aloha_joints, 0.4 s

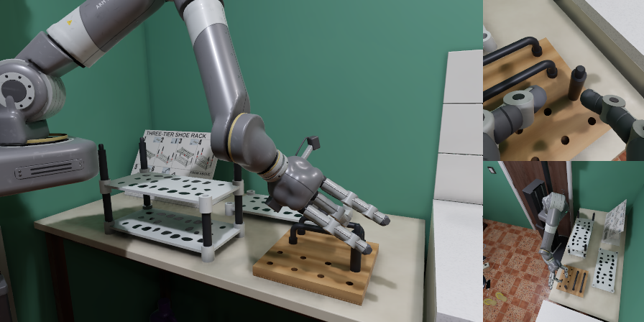R joints 31 46 -32 120 107 63 -69, 491 -450 157, 73 -23 -65, -32 -95 -1, 36, tips 0 -30 176, 30 125 157, 0 28 178, -30 125 157. Torso joints 880. Camera -94 -797 410, 67 71 -20, 72 -69 -2
[0.535, 0.808, -0.565, 2.097, 1.868, 1.094, -1.209, 0.23, 0.000, -0.030, 0.176, 0.030, 0.125, 0.157, 0.000, 0.028, 0.178, -0.030, 0.125, 0.157, 0.880]

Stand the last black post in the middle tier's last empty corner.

[0.537, 0.868, -0.562, 2.038, 1.936, 1.070, -1.184, 0.23, 0.000, -0.031, 0.176, 0.030, 0.125, 0.157, 0.000, 0.028, 0.178, -0.030, 0.125, 0.157, 0.880]
